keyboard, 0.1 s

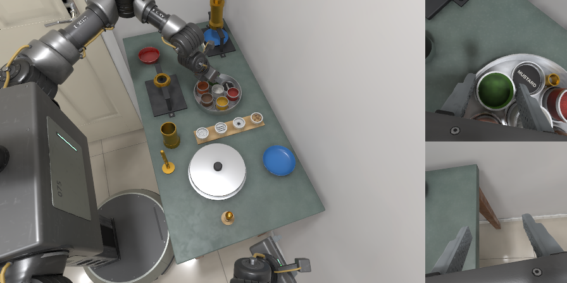R 206 701 28, 58 77 28, 44 0 -90, 70. L 22 785 707, 39 84 39, 71 0 -71, 56. Base. Camera 1697, 2 89 45, 100 -2 0

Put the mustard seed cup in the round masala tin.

L> a1 r8 e1 z3
